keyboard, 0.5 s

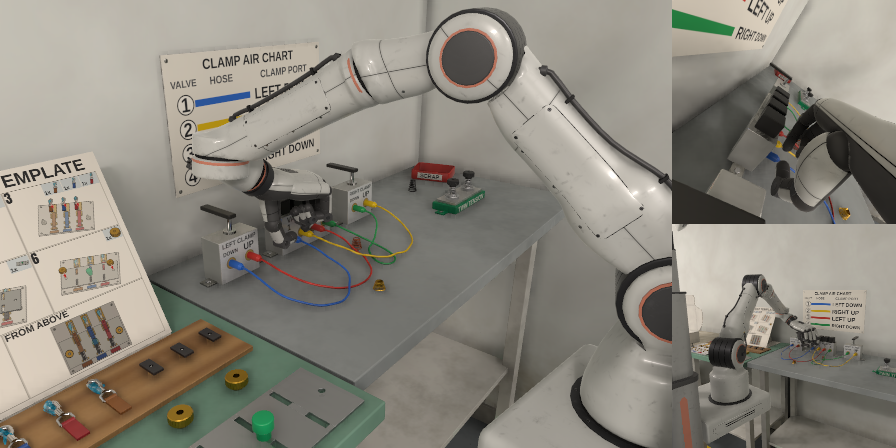R -70 434 1003, 16 96 22, 63 -27 73, 7, tips 23 46 154, 25 88 156, 9 61 100, -14 59 86, -31 57 78. Base. Camera 479, 0 38 93, 100 0 0

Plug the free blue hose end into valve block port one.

> d65 r60 s50 k7 j6 z39 thumb -2 -24 21 index -3 24 21 middle 0 0 2 ring 0 -1 5 little 0 -2 4
